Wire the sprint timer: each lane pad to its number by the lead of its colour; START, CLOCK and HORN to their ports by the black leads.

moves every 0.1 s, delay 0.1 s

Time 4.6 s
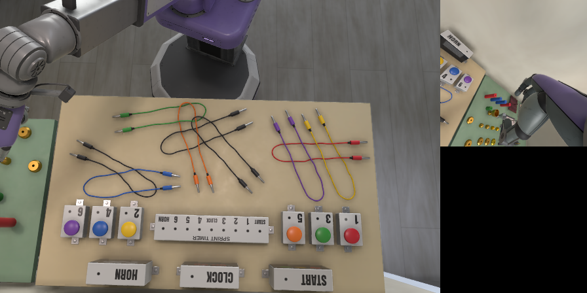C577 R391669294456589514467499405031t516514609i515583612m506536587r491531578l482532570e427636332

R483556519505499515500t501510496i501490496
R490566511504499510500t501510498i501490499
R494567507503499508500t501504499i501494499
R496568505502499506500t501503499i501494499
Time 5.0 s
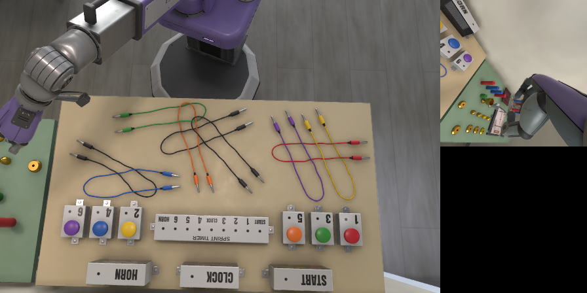C577 R383691301440578519470499405013t517526604i517571606m506536587r491531578l482532570e428658339

R498568505502499506500t500501500
R498567504502499505500t500502500
R499567502501500504500t499500500i500499500
R499568501501500504500t500503498i501494498m500499499r500499498l501500499
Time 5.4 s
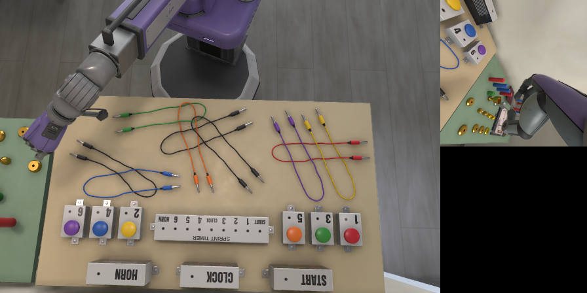C577 R382718302433572520471500404009t517528604i518566605m506536587r491531578l482532570e430683342

R500568501501499504500t501500500i500500501m500500501r500500499l500500501
R500567502501499503500t501501501i500501501m500500501
R501565501501499503500t500500501i499503501
R501560501501500502500
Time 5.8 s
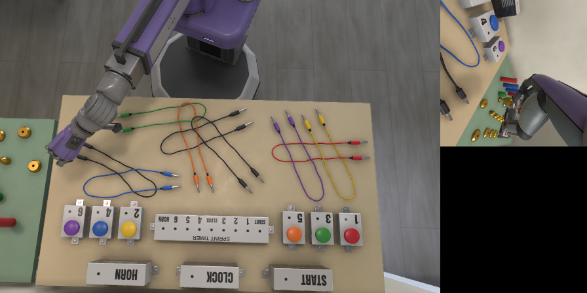C577 R382745303429568521471500404007t518529604i518565605m506536587r491531578l481532570e432707343

R501553500501500502500
R500544500
R500538501
R500531501
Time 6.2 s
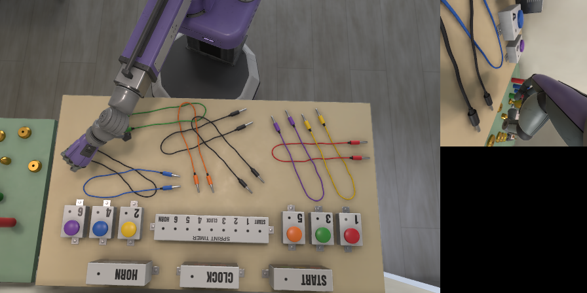C577 R382766302427565522471500404007t518529604i518566605m506536587r491531578l481532570e433726342

R500525501
R500515501
hold
hold
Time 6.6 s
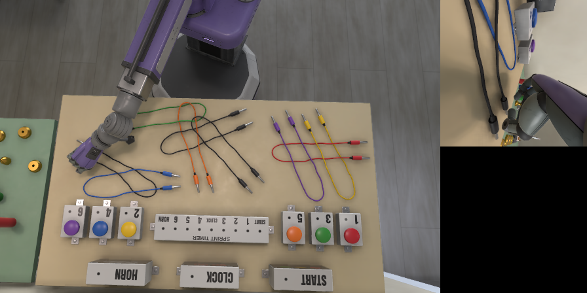C577 R382774303428565522471500404007t517529604i518566605m506536587r491531578l481532570e433735342

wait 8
R499499501
hold
hold
hold
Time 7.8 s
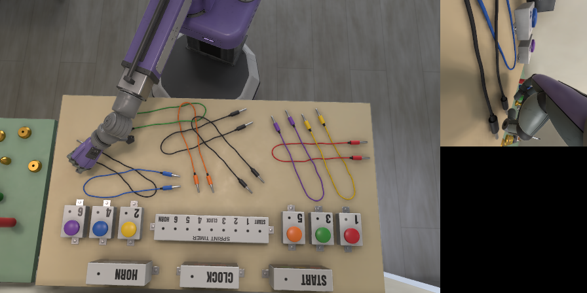C577 R382774303428566522471500404007t517529604i518566605m506536587r491531578l481532570e433735342

R500502499
R499505498
R499507497500501500500
R498507497
R499506498
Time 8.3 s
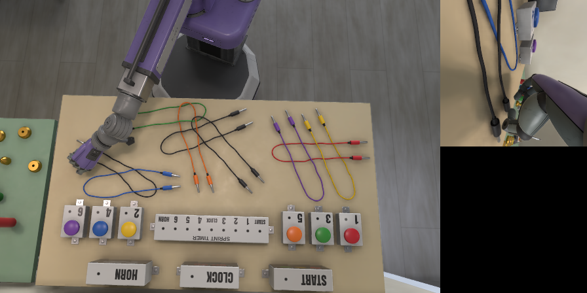C577 R382776302428566522471500404007t517529604i518566605m506536587r491531578l481532570e433736341

R499505499
R499505498
R498505496
R497504494
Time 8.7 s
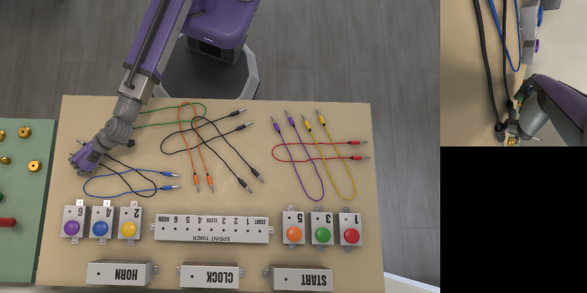C577 R381778301428565522470500404006t516530604i518566605m506536587r491531578l481532570e432738340

R497502494
R499500496
hold
hold
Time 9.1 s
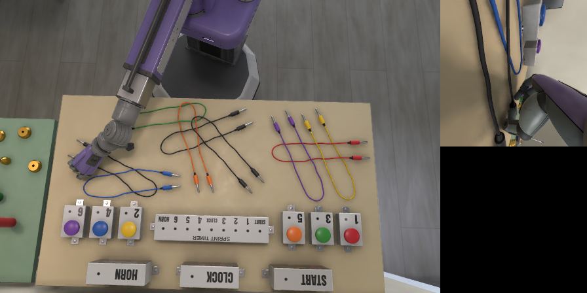C577 R381780298428566522470500404007t517529604i518566605m506536587r491531578l481532570e431739337

R499499501
hold
hold
hold
